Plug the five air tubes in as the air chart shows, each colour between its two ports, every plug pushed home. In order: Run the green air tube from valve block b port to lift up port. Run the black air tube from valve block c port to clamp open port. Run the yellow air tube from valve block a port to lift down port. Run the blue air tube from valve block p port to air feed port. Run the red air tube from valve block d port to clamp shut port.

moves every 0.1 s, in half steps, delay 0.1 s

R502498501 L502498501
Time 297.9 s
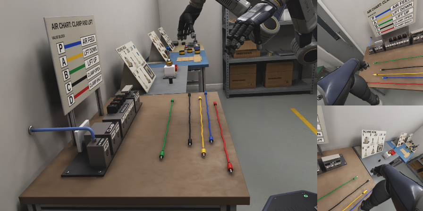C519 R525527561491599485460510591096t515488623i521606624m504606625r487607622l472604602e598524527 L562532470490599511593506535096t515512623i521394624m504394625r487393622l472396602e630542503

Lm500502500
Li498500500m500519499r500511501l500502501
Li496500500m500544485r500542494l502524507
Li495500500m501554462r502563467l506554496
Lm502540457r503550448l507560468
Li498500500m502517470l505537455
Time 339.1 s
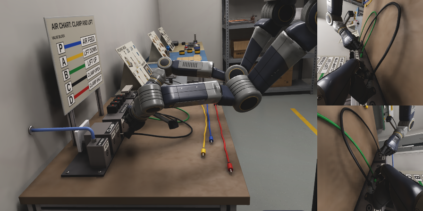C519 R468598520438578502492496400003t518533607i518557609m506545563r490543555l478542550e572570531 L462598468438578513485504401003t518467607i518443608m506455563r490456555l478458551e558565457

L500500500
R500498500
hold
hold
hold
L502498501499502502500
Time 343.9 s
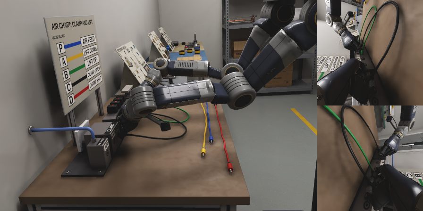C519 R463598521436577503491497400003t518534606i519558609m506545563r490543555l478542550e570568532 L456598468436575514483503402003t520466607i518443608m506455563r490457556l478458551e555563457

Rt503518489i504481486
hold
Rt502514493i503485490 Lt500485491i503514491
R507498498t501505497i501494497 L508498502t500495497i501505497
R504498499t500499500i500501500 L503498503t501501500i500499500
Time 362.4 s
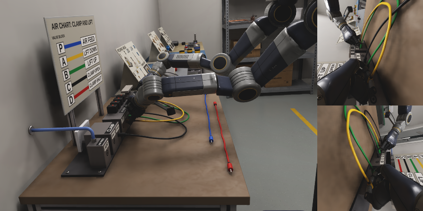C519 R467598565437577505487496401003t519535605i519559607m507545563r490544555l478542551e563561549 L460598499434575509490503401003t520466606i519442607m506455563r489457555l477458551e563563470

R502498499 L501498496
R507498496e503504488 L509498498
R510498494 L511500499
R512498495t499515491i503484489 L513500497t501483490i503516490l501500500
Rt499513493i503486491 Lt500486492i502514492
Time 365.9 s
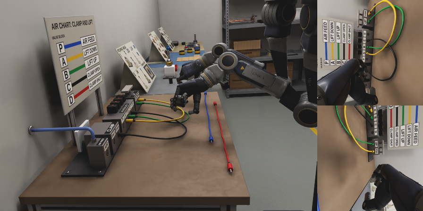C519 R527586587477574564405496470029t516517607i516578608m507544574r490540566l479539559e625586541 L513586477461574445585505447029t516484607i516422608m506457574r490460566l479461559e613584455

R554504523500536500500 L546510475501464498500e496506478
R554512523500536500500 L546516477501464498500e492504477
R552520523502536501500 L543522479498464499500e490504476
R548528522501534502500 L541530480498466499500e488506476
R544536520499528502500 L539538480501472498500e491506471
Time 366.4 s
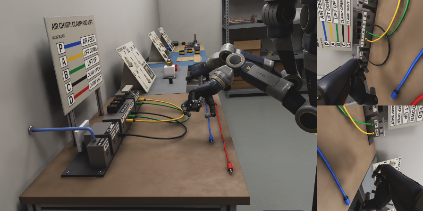C519 R542590594498573568400495503029t516517607i516578608m507544574r490540566l479539559e639583547 L526591470481573435597506478029t516484607i516422608m506457574r490460566l479461559e611585447

R541542517500520500500 L536540481501480498500
R532536513502512501500 L528534487500490500500
R523526508 L519524491500496500500
R513516504 L512516493
R508510502 L507508498
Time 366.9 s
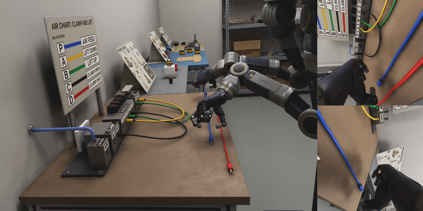C519 R550599598505573569401494513029t516517607i516578608m507544574r490540566l479539559e648580550 L532599467487574433599506487029t516484607i516422608m506457574r490460566l479461559e610586439

R504504501 L504504499
hold
R502500499 L503500497
hold
hold
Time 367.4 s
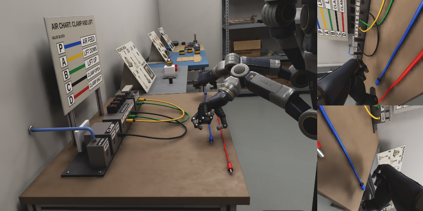C519 R550600598505573569401494513029t516517607i516578608m507544574r490540566l479539559e648579550 L533600467487574433599506487029t516484607i516422608m506457574r490460566l479461559e610586438

R502498499
R502500499t501504500i501497500 L502500499501500498500t501497500i501504500
R503508503500504500500t501505500i501496500 L501508496500500494500t501495500i501505500
R502518507500506500500i501495500 L500518492499500489500i501505500
R502524509500506500500t500503500i500495500 L501526488497500487500t500496500i500505500
R501526511500506500500i500495500 L501528488497500487500i500505500
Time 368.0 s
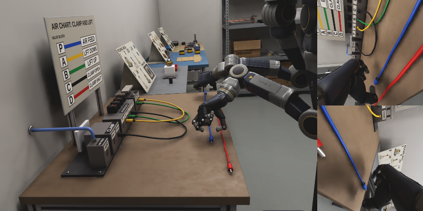C519 R550603599507573568401495516022t517521607i517573608m507544574r490540566l479539559e648580549 L533603466492574433599499487022t516479607i517428608m506457574r490460566l479461559e610586438

R502524509500504500500i500495500 L501524490498500491500i500505500
R502520507t501501500i501494500 L500520492501500496500t501499500i501505500
R503514503500502500500t501503500i501494500 L502514492501500498500t501497500i501505500
R504508501t501504500i501495500 L502508494t501496500i501505500
Rt501504500i501494499 Lt500496499i500505500
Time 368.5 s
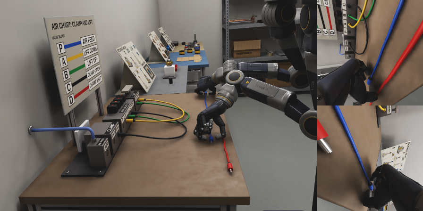C519 R551608601510573568402495519015t516524606i518564608m507544574r490540566l479539559e647580549 L533608463496573432599494487015t517476607i518435608m506457574r490460566l479461559e610586437

Rt501504500 L502506499t500496499i500505500
Rt501504500i500495500 Lt500496500i500504501
Rt501504500i500495500 Lt500497500i500504501
R502504501t501504500 Lt500496500i500504501
Rt501504500i500495500 Lt500496500i500505501
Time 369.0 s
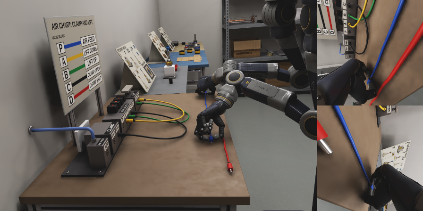C519 R550608601509573568402494519005t516531606i518558608m507544574r490540566l479539559e647580549 L533608463496574432599494487006t517469607i518440608m506457574r490460566l479461559e610586437

Rt501499500i500499500 Lt500496500
Rt502506498i501494497m500500499r500500499l500500499 Lt500501500i500501500
Rt503513493i503487492m500500497r500500497l500500497 Lt501494496i501506496m500500499r500500499l500499499
Rt503518491i504483489 Lt502487492i503513492m500500497r500500497l501500497
Rm500500497r500500497l501500497 Lt503482490i504517490l501500497
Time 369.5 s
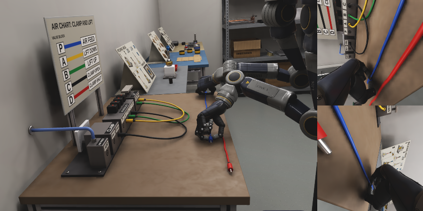C519 R550608601509573568402494519003t517533606i518558608m507544572r490540564l479539557e647580549 L533608463496574432599494487003t517467606i518442607m506457573r490460565l479461559e610586437

Rt503518490i504481488m500500497r500500497 Lm500500497r500500497l501500497
Rm500500497l501501498 Lt502482490i504518490m500500497r500500497l500500497
Rm500500497r500500497l500500498 Lm500500497
Lm500500497r500500497l500499498
Rm500500497r500501497l500500498
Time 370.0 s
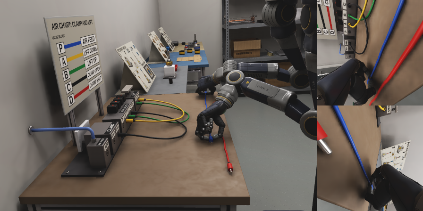C519 R550608601509573568402494519002t517534606i519558608m507544567r490540559l479539554e647580549 L533608463496574432599494487002t517466606i518442608m506457567r491460560l479460554e610586437

R504504501 L502504499i504518489m500500497r499499497l500499498
R504492499m500500497l500501498 L502494499
R502474499r499501499 L502482499
R501446498t502516490i503482488m500501498r499501499l500501499e491502504 L502460501t502483490i504516489m500499498r500499498l500499499
R501426496500498500500t501512493i502486491m500501498r500501498l500501499e479506500 L502442501t501488493i502512492m500499498
R493412496500492500500t501507496i502490494 L500426500500502500500t501492495i502508495m500499498l500499499
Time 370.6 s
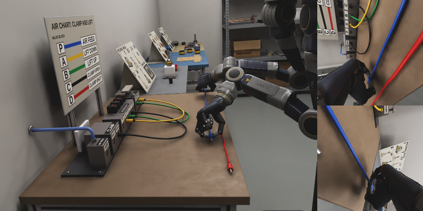C519 R551600601509573568402495519002t517534607i519557609m507545563r490542557l478541551e645581549 L533602464496574432599493487002t518466607i518442608m507456564r490459557l478459552e610586441

R481406495500484500500i500490494r500501499l500501499 L496416501500506500500t501492496r500499499l500499499
R467422485500476500500l500501500 L482422499502516501500i498508495m500499499r500498499
R457444474501468498500t501509495i500488493 L469434493502524501500t501492496i500510494
R450464461499464498500t501509495i503489493 L460450487502528501500
R448478448498462499500 L458466480502532501500t501489494i502511493
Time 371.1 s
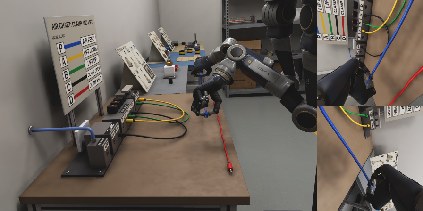C519 R542580597495573568400496498003t518533607i518557609m507545562r490543556l478542551e627586542 L527582463487575435596493474003t518466607i518442608m506455562r490457555l478458550e609585453

R447488436500462500500t501512493i503487491 L457480474504534501500t501487493i503513492m500500501
R447496427501464498500t501513493i498486491m500500501 L457490469504534501500t501485492i503515491
R446500419499464498500t502509495i499489493m500501500r500501500 L454496463502532501500t502484490i504516489
R445500412498464499500t501507496i502490494 L453498460502532501500t502482489i504518488
R448500409498466499500 L453500458504532501500
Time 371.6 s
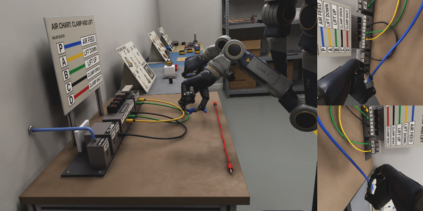C519 R525578577473574562407497463003t518533607i518557608m507546562r490543556l478542551e619586538 L513578456469576443584493446003t518466607i518442608m506455563r490457555l478458550e606585453

R451500408498468499500m500499500 L454500456503532503500
R451498408498470499500 L454500454503534503500
R451500408498470499500 L454500456504534501500
R453502406498470499500 L453500458504532501500
R453502406498472499500e464492472 L453502460502532501500
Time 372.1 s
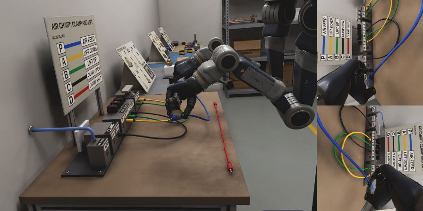C519 R510579551457575550422498437003t518533607i518557608m507545562r490543556l478542551e610585534 L499579444453578458563496422003t518466607i518442608m506455563r490457555l478458550e594582459

R453500406498472499500e461490467 L453502460502534501500
R455500407500472500500 L454502464504534501500
R455502407500472500500 L454502471504532501500
R455504409498472499500t500509495i502489493 L454502477501532502500
R453504408498472499500 L457506484502532501500
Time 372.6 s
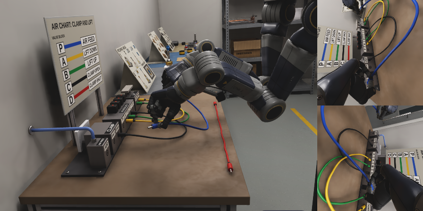C519 R497580525446576537441498419003t518533607i518557608m507545562r490543556l478542551e599582526 L485580435442578477536499407003t518466607i518442608m506455563r490457555l478458550e572575459

R453506408498472499500t501510494i503487492 L457508490504532501500
R453506408498470499500t501512493i503486491 L457508497504532501500
R452508412498470499500t501514491i504484489e454472471 L458512503502532501500
R451512416498470499500t501516490i504483488e452468472 L457514507502532501500
R449514420498468501500t501518489i504481487e448466479 L459518507502532501500t501483490i503516489
